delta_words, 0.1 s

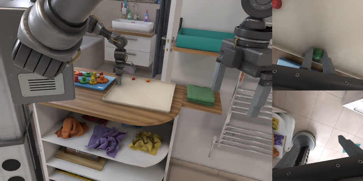R 233 205 400, 0 100 0, 28 0 -96, 110. L -80 599 1299, 0 100 0, -6 0 -100, 25. Base. Camera 619, 3 45 89, 100 -6 0

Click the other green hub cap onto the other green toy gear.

R right 0 L left 1 up 23 away 1 tipaway 0 close 12 B500500500
